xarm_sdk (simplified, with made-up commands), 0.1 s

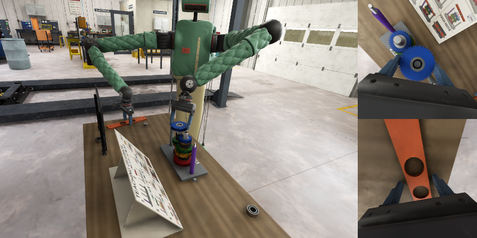R 560 -378 773, 0 0 -100, -67 -74 0, 76. L 861 32 951, 33 -10 -94, -29 -96 0, 83. Base. Camera 1712 137 1395, -89 -12 -43, -16 99 6
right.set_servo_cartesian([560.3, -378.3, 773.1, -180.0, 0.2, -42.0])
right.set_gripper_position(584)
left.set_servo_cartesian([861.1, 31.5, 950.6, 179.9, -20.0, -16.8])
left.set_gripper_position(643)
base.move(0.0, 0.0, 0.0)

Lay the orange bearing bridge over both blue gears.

right.set_servo_cartesian([560.3, -378.7, 769.9, -179.9, 0.1, -41.9])
left.set_servo_cartesian([860.1, 31.2, 933.6, 180.0, -20.1, -16.9])
left.set_gripper_position(544)
